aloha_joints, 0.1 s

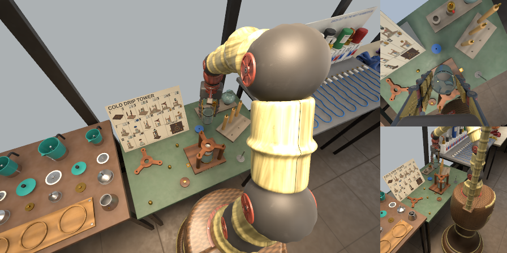R joints 16 2 29 100 0 49 14, 519 -136 290, 1 -1 -100, -49 -87 0, 53. Torso joints 241. Base. Head -23 55. Camera 44 162 961, 53 -22 -82, -39 -92 0
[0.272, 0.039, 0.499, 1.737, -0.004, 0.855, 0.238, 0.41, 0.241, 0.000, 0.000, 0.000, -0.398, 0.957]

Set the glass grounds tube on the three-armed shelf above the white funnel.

[0.258, -0.088, 0.511, 1.865, -0.003, 0.855, 0.252, 0.36, 0.241, 0.000, 0.000, 0.000, -0.399, 0.957]
